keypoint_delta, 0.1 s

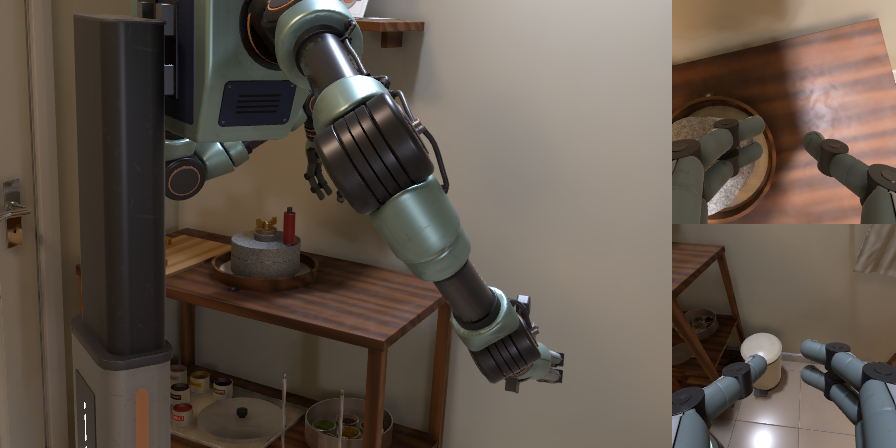R 299 503 1131, 34 47 81, 93 -7 -35, 27, tips 0 -22 145, 12 21 147, -12 21 146. L 11 417 1822, 21 93 31, 73 6 -68, 31, tips 0 24 144, 12 -23 146, -12 -25 146. Base. Camera 1490, 1 26 97, 100 -5 0

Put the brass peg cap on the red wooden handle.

R499499501495501501504500498t500501500i500499499m500500500 L463514524481503515481500500t500502501i500498501m500500501 B500500500
